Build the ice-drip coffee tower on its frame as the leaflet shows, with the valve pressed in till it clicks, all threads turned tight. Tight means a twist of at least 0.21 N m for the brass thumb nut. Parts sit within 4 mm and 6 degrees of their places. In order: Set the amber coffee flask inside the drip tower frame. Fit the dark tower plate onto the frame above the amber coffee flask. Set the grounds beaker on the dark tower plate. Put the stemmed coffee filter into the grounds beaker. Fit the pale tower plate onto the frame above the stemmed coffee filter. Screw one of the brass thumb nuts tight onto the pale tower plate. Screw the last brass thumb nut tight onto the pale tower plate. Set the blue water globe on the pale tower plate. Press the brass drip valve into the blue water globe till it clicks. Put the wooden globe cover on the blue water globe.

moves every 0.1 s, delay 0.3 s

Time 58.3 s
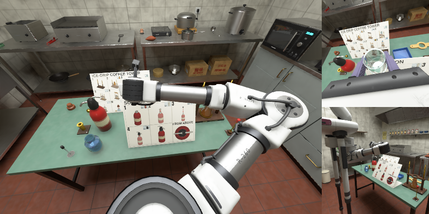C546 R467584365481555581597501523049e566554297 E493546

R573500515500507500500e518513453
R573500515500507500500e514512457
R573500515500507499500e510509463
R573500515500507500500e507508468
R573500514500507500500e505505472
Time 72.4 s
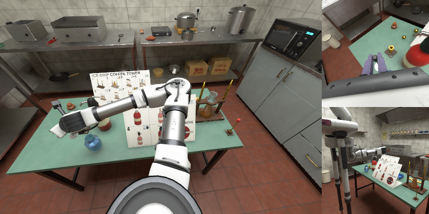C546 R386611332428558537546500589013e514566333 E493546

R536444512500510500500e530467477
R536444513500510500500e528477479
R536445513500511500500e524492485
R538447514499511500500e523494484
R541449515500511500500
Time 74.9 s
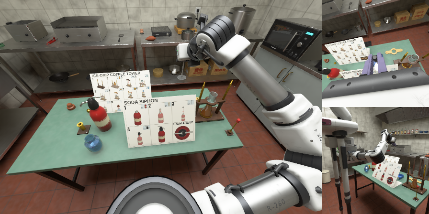C546 R525556374489559580599500513013e582567268 E493546

R553539514500510499500
R553538514500510499500
R552537514500510500500
R549535513500510500500
R542530511500509500500
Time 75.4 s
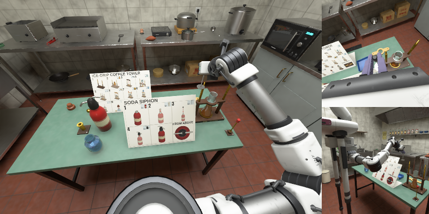C546 R554575381504559581600500495013e584580260 E493546

R533523508500507499500
R522515505500504499500
R512509503500502500500
R505504502
R501501501500501500500
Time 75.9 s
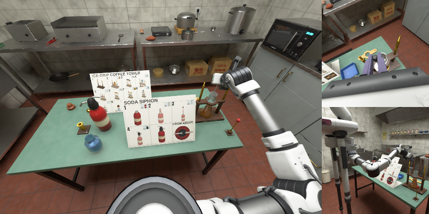C546 R578592387517559579598500479013e583590259 E493546

hold
hold
hold
hold
R500499499
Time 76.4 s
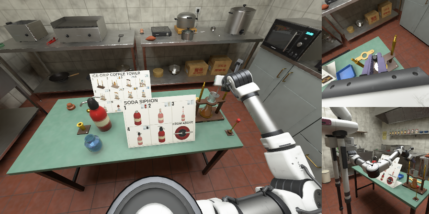C546 R581595388519559578597500477013e583591259 E493546

hold
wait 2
R502501510
R505502520501500500500
R506504527
R506505527
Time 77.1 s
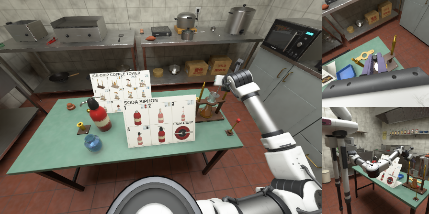C546 R581594388519559578597500477013e583591259 E493546

R504507519
R502509509
R501507502
hold
hold
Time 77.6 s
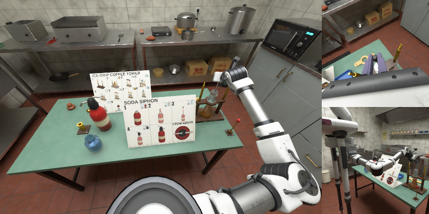C546 R584597400519559579597500477013e581590269 E493546

hold
R500505500
R500511500
R500516500
R500519500
R500526500
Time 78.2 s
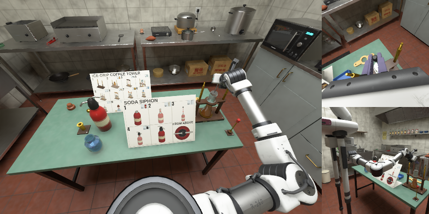C546 R584600400519558579597500477013e581592269 E493546

R500531500
R500529500
R500522500
R500517499
R500513499
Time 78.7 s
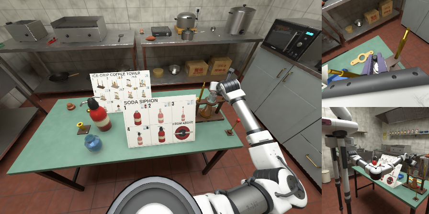C546 R584612400519558579597500477013e580599267 E493546

R500507500
hold
hold
hold
R500500500500500500523
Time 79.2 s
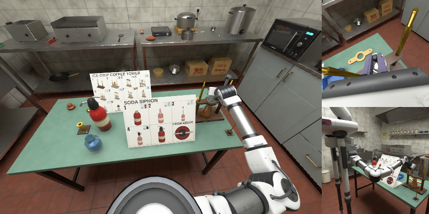C546 R584619400519558579597500477013e578604266 E493546

hold
hold
hold
hold
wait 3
R499497496
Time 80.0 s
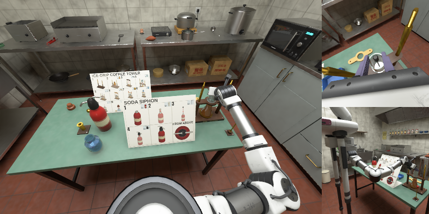C546 R584619400519558579597500477036e578604266 E493546

R497492489
R496487482e506493484
R496484478e506493481
R494481477500500500540
R492477477500500500540
R489470477500500501540
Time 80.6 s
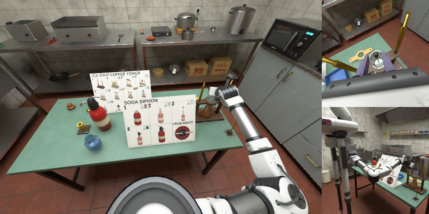C546 R583615395519558579597500477036e580602263 E493546

R486463476500499501540
R485460474500499500540
R485459473500500500540
R485461476499500500536
R487466480
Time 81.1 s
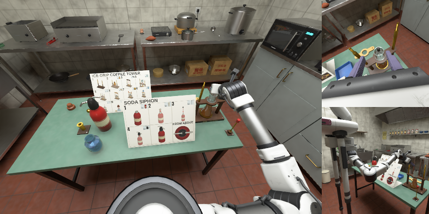C546 R577600382518558579597500477067e582598254 E493546

R490475485
R493483489
R496490494
hold
R500499500
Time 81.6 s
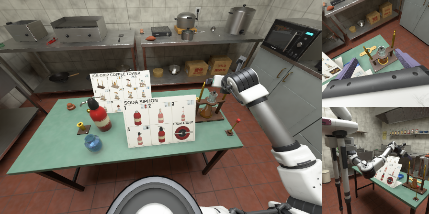C546 R570583371519558579597500477110e584588248 E493546

hold
hold
B502501500
B509505500
B519510500
B530515500
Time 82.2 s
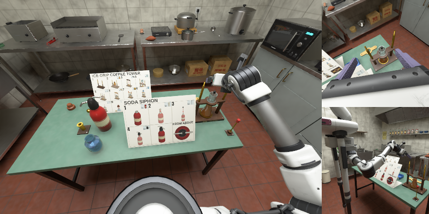C546 R569582370519559579597500477110e585587248 E493546

B539520499
B546524499
B552527499
B557529499
B561531499
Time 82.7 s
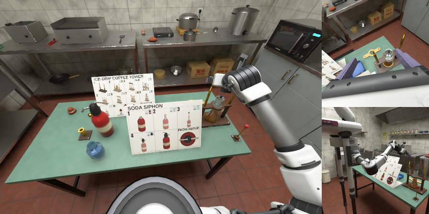C546 R569582370518558579597500477110e586587246 E493546

B562532499
B561531499
B558530499
B553528499
B548525499
